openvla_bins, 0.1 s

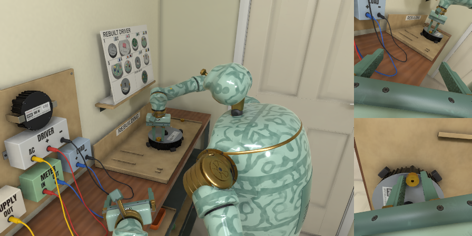R -90 97 1262, -3 91 40, -100 -4 1, 30. L -140 233 778, -16 -22 96, 98 -14 13, 110. Base. Camera 677, 3 -92 -40

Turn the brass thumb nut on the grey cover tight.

129 128 128 130 90 110 70 128 128 128 128 128 128 255 128 128 128
